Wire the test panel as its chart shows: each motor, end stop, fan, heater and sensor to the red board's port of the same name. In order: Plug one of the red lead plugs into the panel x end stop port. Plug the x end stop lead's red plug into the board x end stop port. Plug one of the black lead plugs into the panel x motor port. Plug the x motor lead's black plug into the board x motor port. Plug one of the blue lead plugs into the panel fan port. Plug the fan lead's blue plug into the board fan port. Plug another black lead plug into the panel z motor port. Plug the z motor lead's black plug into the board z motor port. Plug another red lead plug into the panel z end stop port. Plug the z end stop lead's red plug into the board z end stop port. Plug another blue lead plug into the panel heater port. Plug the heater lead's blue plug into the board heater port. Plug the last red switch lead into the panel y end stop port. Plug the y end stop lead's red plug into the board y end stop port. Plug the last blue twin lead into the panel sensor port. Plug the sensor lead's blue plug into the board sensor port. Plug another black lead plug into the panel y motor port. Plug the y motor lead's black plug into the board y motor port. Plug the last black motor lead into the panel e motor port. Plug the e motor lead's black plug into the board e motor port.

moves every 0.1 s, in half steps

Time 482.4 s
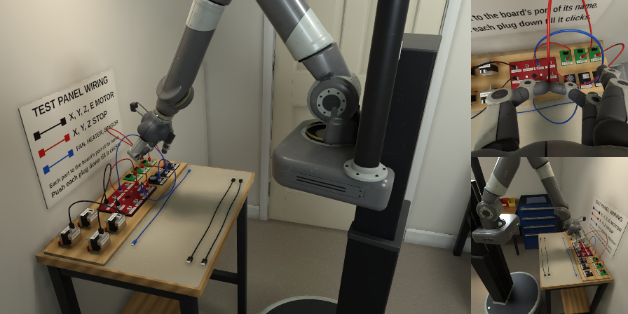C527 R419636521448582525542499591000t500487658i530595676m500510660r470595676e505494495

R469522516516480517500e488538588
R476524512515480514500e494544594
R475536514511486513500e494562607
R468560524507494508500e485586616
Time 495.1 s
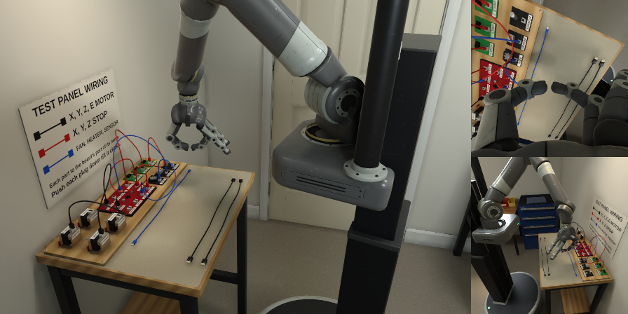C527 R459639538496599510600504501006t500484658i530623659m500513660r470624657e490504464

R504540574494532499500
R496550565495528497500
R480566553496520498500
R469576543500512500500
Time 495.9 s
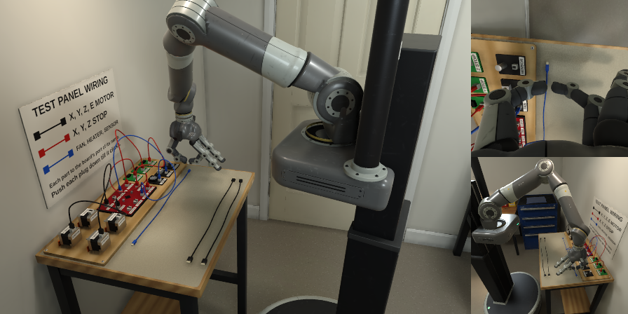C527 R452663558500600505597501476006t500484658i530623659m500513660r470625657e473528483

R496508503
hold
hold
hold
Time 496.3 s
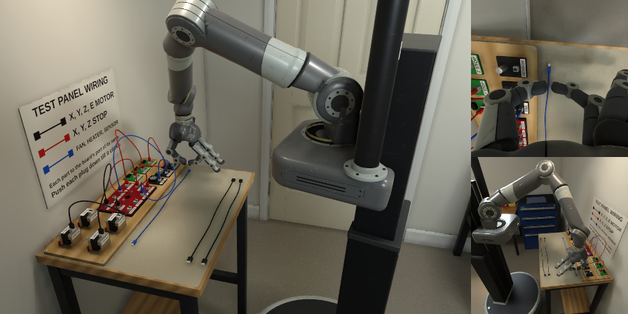C527 R452664558499600506597502475006t500484658i530623659m500513660r470625657e472529484

R500500500
R502508505
R503524515
R503534520
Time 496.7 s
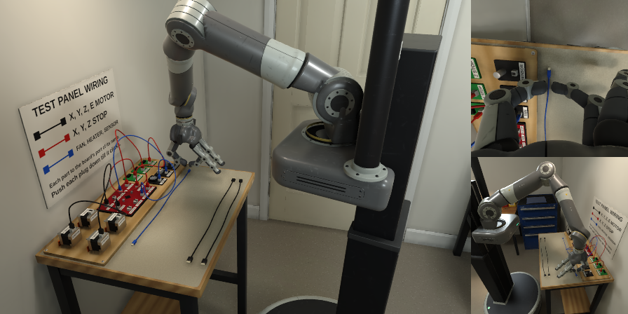C527 R452667561499600506597502475006t500484658i530623659m500513660r470625657e472530486

R501534516e487530516
R500528509
R500518504
R510510498
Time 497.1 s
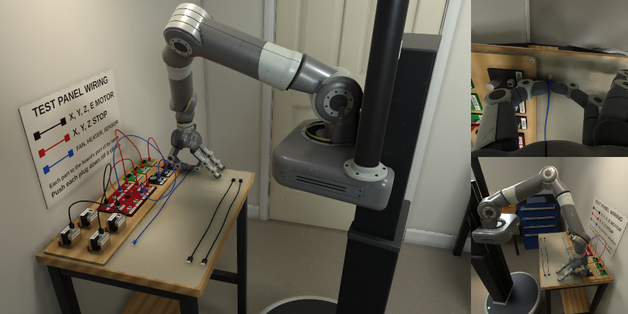C527 R452672562499600506597502476005t500484657i530623659m500513660r470625657e470536489

R525504495
R533502492
R536500491
R527500491506500496500
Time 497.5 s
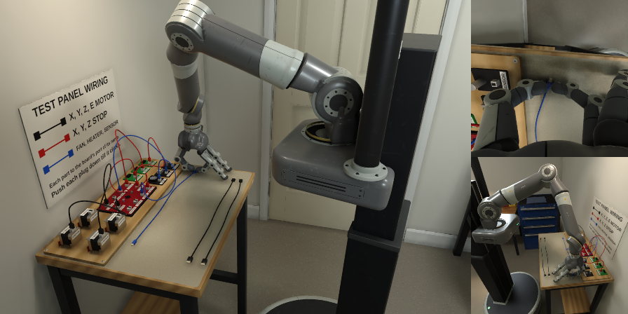C527 R459673561499600506597502475005t500484658i530623659m500513660r470625657e471533489

R513500493516500490500
R500500496525500486500
R497502496528498485500
R497502496530498486500
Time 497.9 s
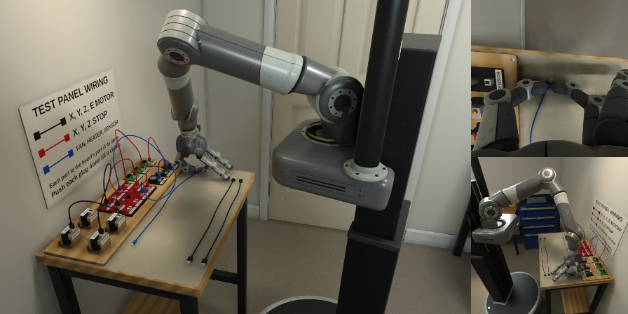C527 R460673560509597524597497476005t500484658i530623659m500513660r470625657e468538475

R499500497530500486500
R497500496531500484500
R497502496529498483500
R497502496528498485500
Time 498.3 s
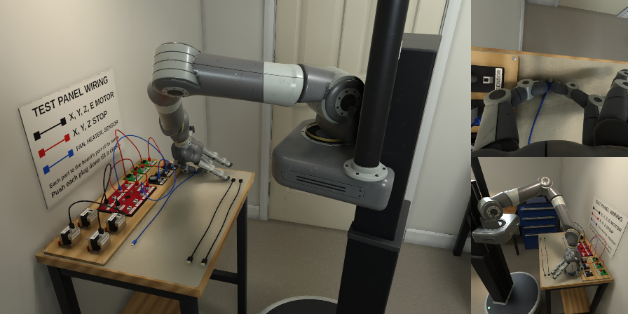C527 R460673560519588543597491476005t500484658i530623659m500513660r470625657e466551455

R498502499530498486500
R498502499523498490500
hold
R500502500504500497500
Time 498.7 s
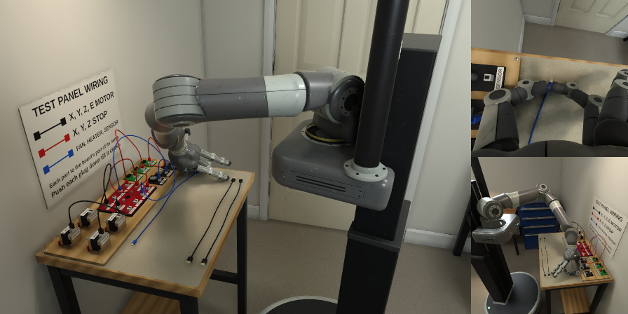C527 R459673560523581554596489475005t500484657i530623659m500513660r470625657e467565442

hold
Rt500500501
hold
hold
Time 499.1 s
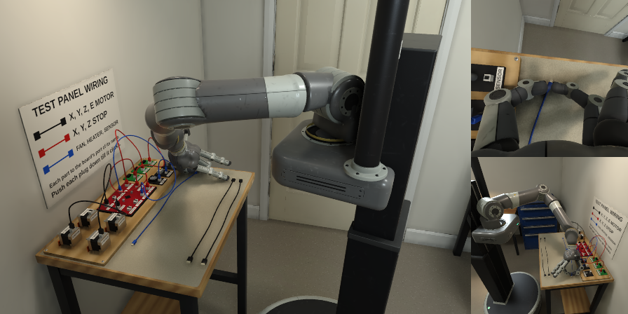C527 R459673560524580555596488475005t500485658i530623659m500513660r470625657e467566441

R500502496t500504500i500502498m500496500
R498502490t500505500m500495500
Rm500495500
R500502496t500500499i500501499m500498498r500498501
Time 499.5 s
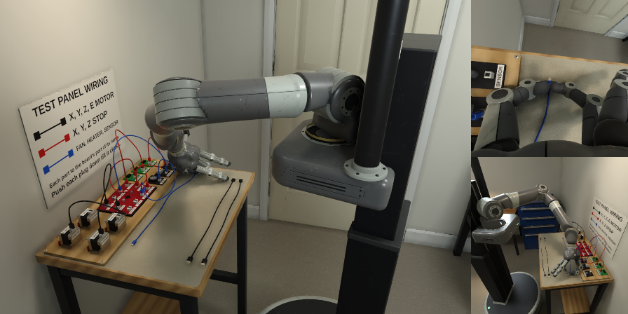C527 R459673559524580555596488475001t500487658i530622660m500511661r470624657e468566440

Ri500499501r500494505
Ri500497502r500493506
Rt500502499i500497502m500497499
Ri500497502r500493505
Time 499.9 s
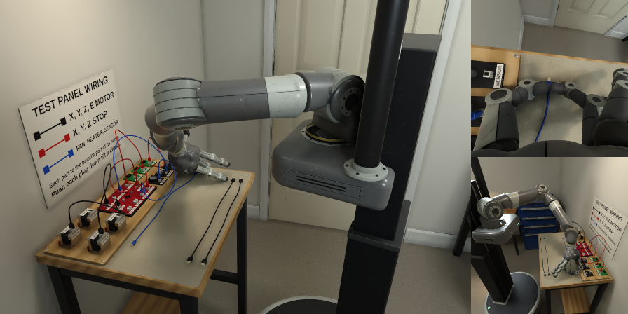C527 R459673558524580555596488475001t500486657i530618662m500510660r470620661e468566440

Ri500494504r500492506
Ri500493505
hold
Rr500493505
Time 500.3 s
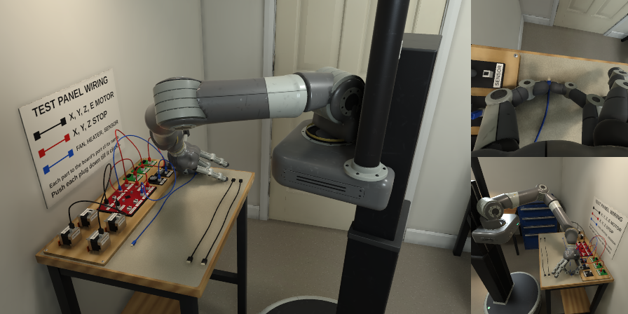C527 R459673558525580554596487475001t500486658i530612667m500510660r470618662e468566440

R499500502t500503499i500499500m500496498
R499494502t500507497i500499501m500491495r500492506
R497486501t500508496i500496502m500487493
R497476501t500509495i500494504m500486492r500492505
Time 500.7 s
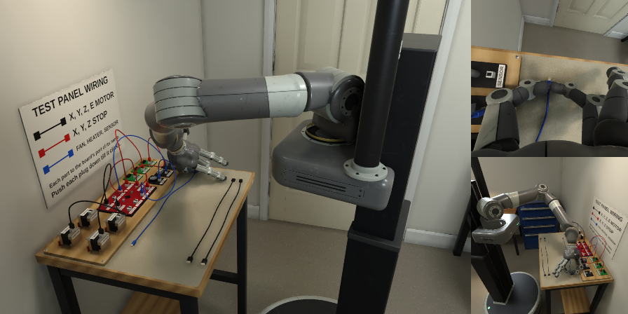C527 R459672558524580554596488475000t500487658i530610668m500510660r470613666e468565440

R500472500i500493504m500485491r500492505
R502476501t500507496i500492504m500489494r500492505
R502484501t500506497i500492504m500491495r500492505
R500492500i500493504r500492504
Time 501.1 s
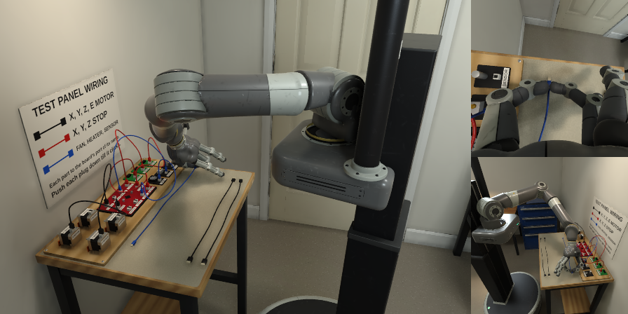C527 R459666558524580555596488475000t500487658i530600674m500510660r470602673e468561439

Ri500495503
Ri500496502r500496502
Rr500496502
hold
R500512500
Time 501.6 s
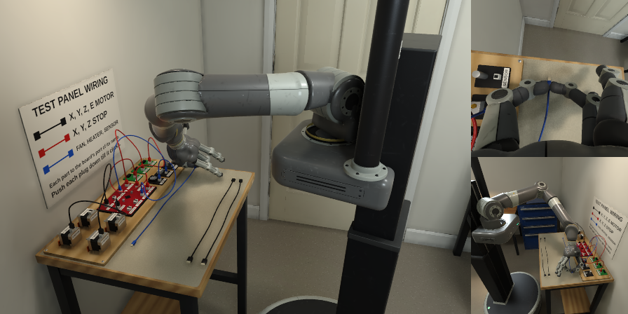C527 R459666558524580555596488475000t500487658i530595676m500510660r470595676e469561439

R500526500
R500530500
R500524500
R503522499t500507496m500489494
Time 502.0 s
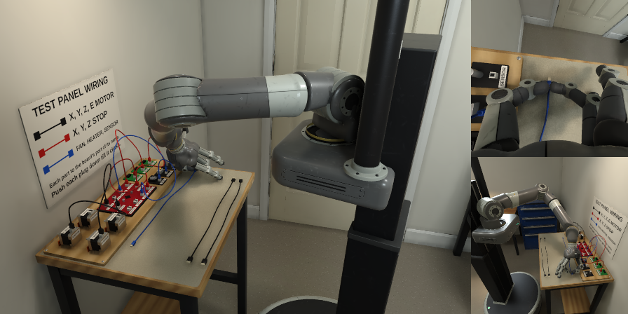C527 R459670559525580554596486475000t500487658i530595676m500510660r470597675e468565440

R504522500t500508495m500487492
Rt500509494m500486491
Rt500510494m500484490
R505516498t500511493m500482489
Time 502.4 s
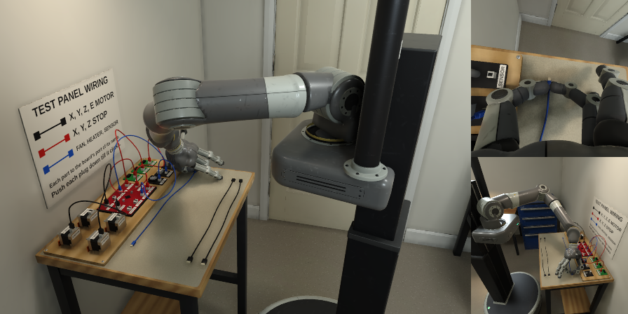C527 R459671559528580553595483475000t500487658i530595676m500510660r470597675e467566441

Rt500512492m500481488
Rt500509494m500486491r500498501
Rt500503498m500495497r500499500
Rt500499500m500501500r500500501
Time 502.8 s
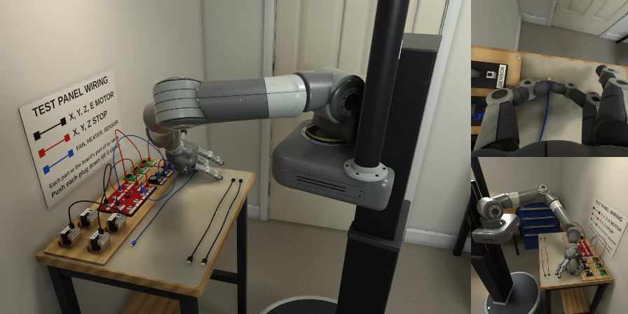C527 R459671559528580553595483475000t500487658i530595676m500510660r470598675e467566441

Rt500498500m500502500r500500501
Rt500496500m500504500
Rr500499500
Rr500501499
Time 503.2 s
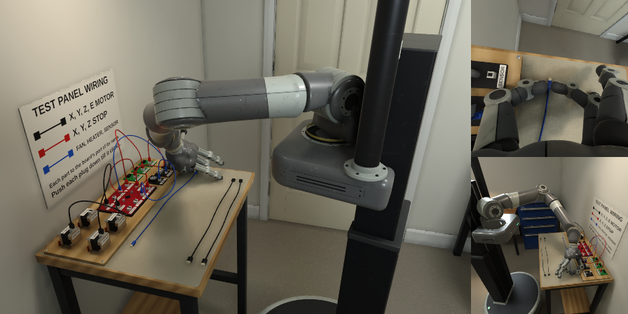C527 R459671559528580553595483475006t500484658i530595676m500514660r470598675e467566441

Rr500500499
Rr500499500
hold
Rr500498502
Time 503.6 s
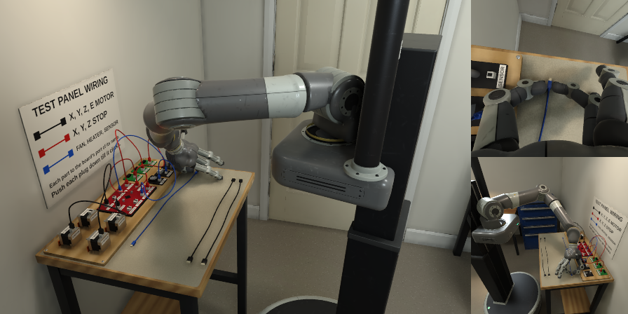C527 R459671559528580553596483475007t500483658i530595676m500514661r470599674e467566441

R505514496r500497502
R505514494r500498502
R504514493
R504514493r500498501
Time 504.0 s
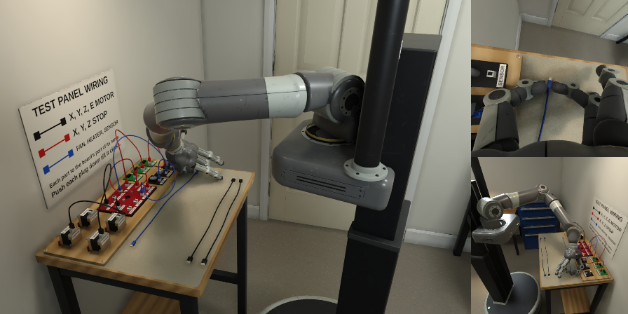C527 R459671558527580554596483476008t500483658i530595676m500514661r470598675e467566441

R504514493r500498501
hold
hold
Rt500505500i500530481m500494500r500527482
hold
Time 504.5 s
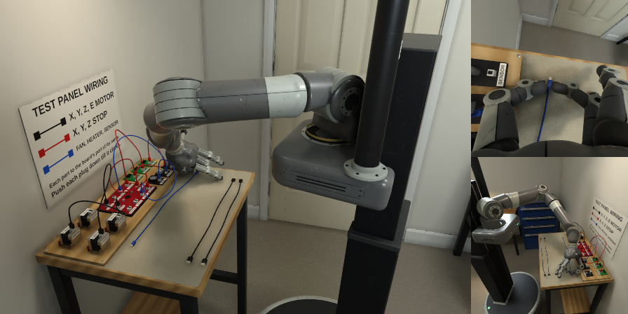C527 R458671558527580554596484477006t500484658i530601673m500513661r470600674e468566441

R505514494t500505500
Rt500501500m500499500
Rt500501498i500501499m500496497r500501500
Ri500497503r500494505
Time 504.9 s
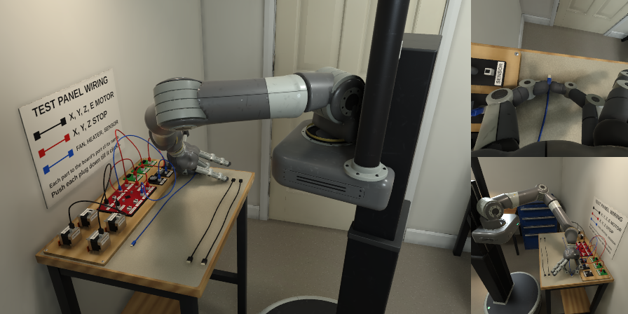C527 R459673558524580555596488475000t500486658i530624658m500510661r470624657e468566440

Rt500502498i500495504m500495497
R500502500t500502499i500495504m500496498r500495504
Ri500496503
R499500502t500504499m500495498
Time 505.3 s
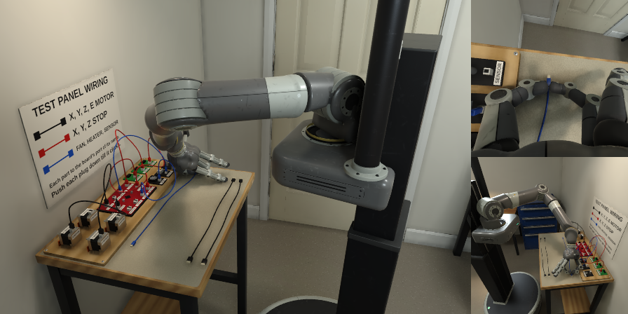C527 R459673557525580554596487475000t500486658i530615665m500509660r470618663e468566440

R499494502t500507496m500490494r500499501
R497486501t500511494i500501499m500484490r500497503
R499476502t500512492i500499501m500481488r500495504
R500472500t500509495i500498502m500486492r500494504
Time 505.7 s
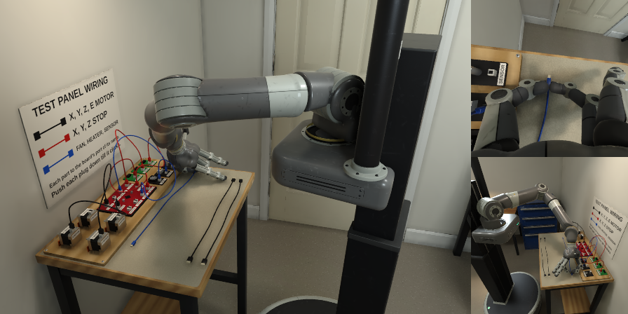C527 R459670558524580555596488475000t500486658i530611668m500509660r470615666e468564439

R500476500t500506496i500498501m500491495r500494504
R500484500i500498501
R500492500i500497502r500494503
Ri500495503r500494503
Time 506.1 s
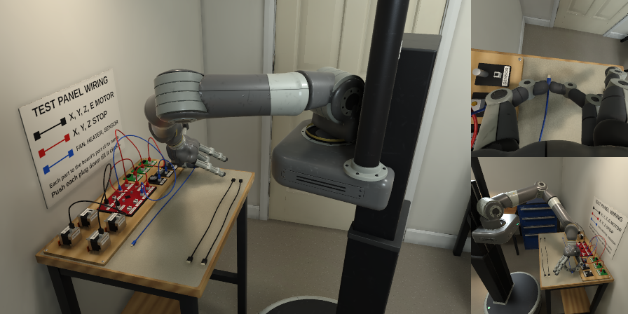C527 R459666558524580555596488475000t500486658i530608670m500509660r470608670e469561438

Rr500494503
Rr500493504
R505500503i500497501r500493503
R527496509497500501500
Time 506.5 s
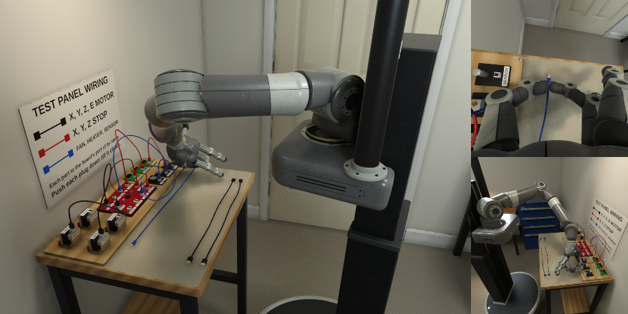C527 R459666558524580555596488475000t500486658i530603673m500509660r470599675e469561438

R553492519i500497502r500496501
R578488527495500502500i500495502r500498501
R594486531494500504500
R600484533494502504500t500507495i500498501m500489494
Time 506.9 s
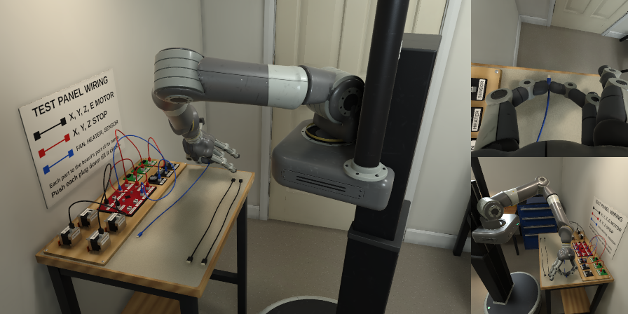C527 R475664563523582552596489476000t500486658i530597675m500509660r470595676e468550447

R600484533495502502500t500509494i500497501m500488493
R598484532493502501500t500510494m500486492
R598484532493502501500t500511493m500484491
R597480534493500501500t500512492m500482489
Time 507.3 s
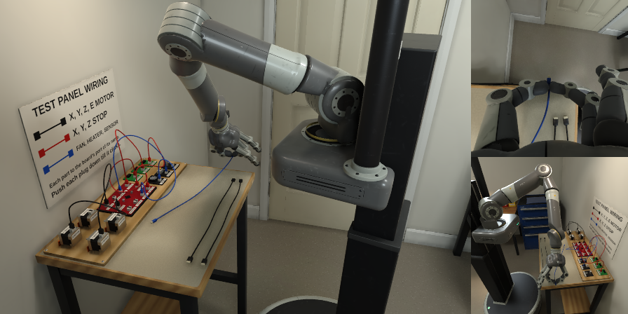C527 R497660570522585548596489475000t500486659i530594676m500509661r470595676e471530469

R584474534492500503500m500481488e555410621
R538470526484502505500e532456557
R490468515476504508500
R455464508470504509500
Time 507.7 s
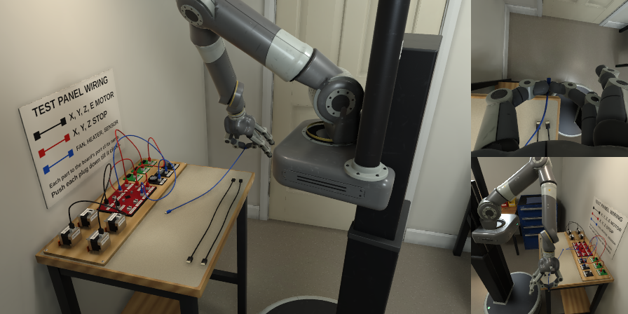C527 R506654575519591537596491475000t500486659i530594676m500509661r470595676e479518485

R436458510466504509500
R427454512464504509500
R421452509463504510500
R421454509463504510500
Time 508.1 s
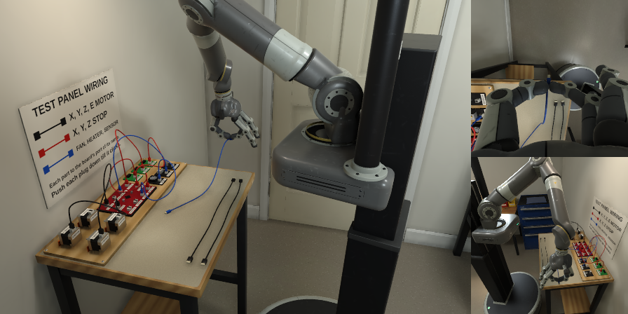C527 R490645577512598513596492474000t500486659i530594676m500509661r470595676e481516489

R423454510463504510500
R422458507464504513500
R421466504464504513500
R422490498465504511500
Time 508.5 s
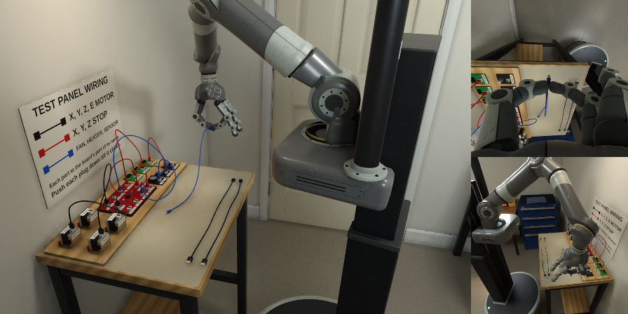C527 R473636578503599487596493473000t500486659i530594676m500509661r470595676e485516503

R417522486469504509500
R413548477473504509500
R415560472475502510500
R423564471477502510500
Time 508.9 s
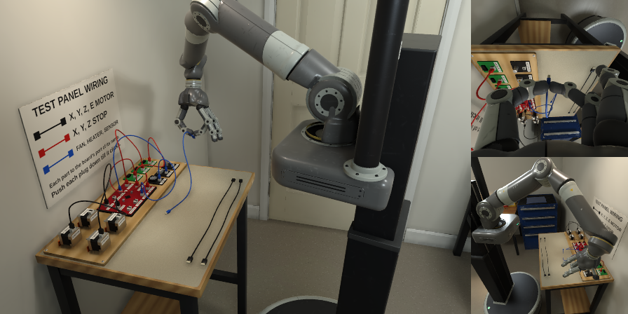C527 R455643574497594467596493472000t500486659i530594676m500509661r470595676e484527516

R424566472478504509500
R429562472478504507500
R438552477481502506500
R455538483487502507500
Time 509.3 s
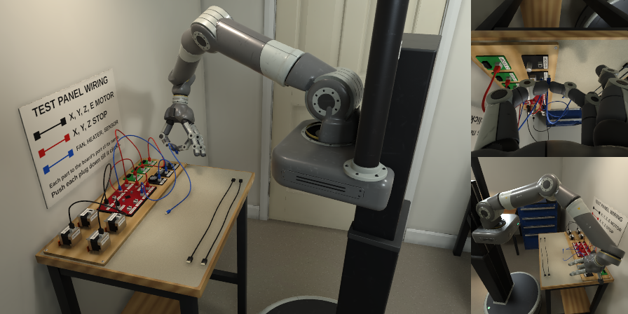C527 R440656568492588453595493471000t500486659i530594676m500509661r470595676e482542526

R472524488493502505500
R487514491496502503500
R496506495497500501500t500510493i500499500m500487492r500499500
R498502499499500502500t500507495m500492496
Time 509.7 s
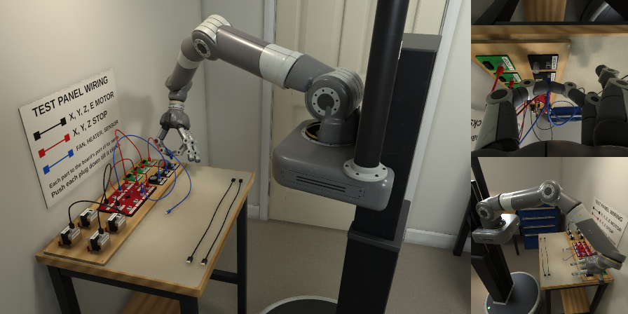C527 R436659566490586449595494471000t500486659i530594676m500509661r470594676e482546528

hold
Ri500501500
hold
hold
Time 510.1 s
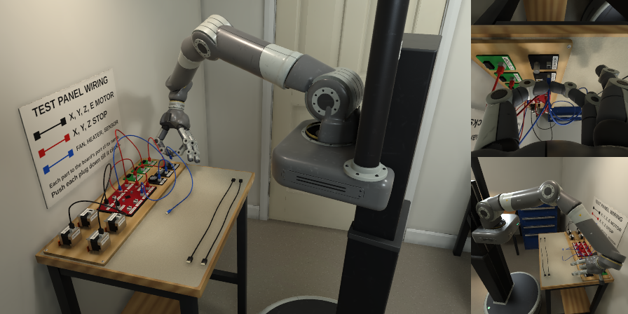C527 R436659567489586449595495470000t500486658i530594676m500509661r470594676e482546528

hold
hold
hold
hold
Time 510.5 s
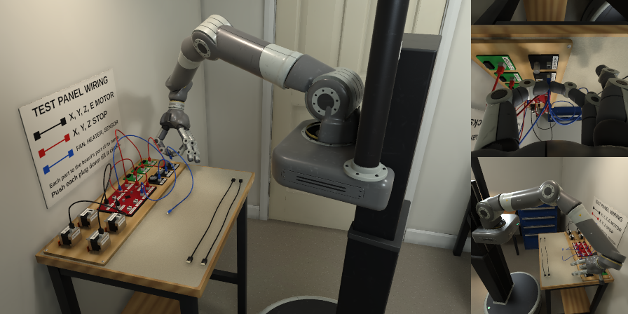C527 R436659567489586449595495470000t500486658i530594676m500509661r470594676e482546528

hold
hold
hold
hold
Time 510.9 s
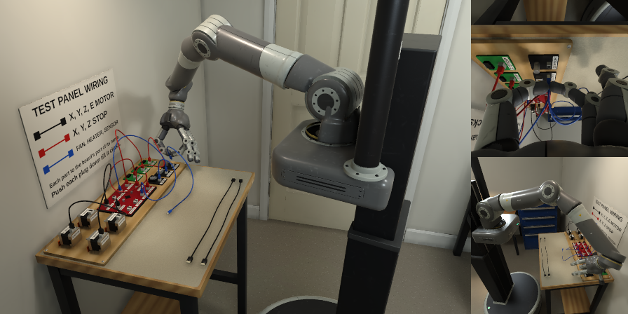C527 R436659567489586449595495470000t500486658i530594676m500509661r470594676e482546528

hold
hold
hold
hold
